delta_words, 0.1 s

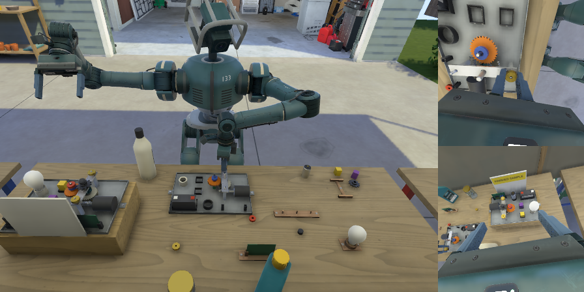R -489 335 683, 7 69 -72, -100 0 -9, 110. L 35 663 727, 0 100 0, 16 0 99, 22. Base. Camera 743, 1 61 79, 100 -2 0

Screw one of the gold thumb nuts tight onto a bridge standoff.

R right 0 L right 1 down 1 near 1 cw 27 close 4 B500500500
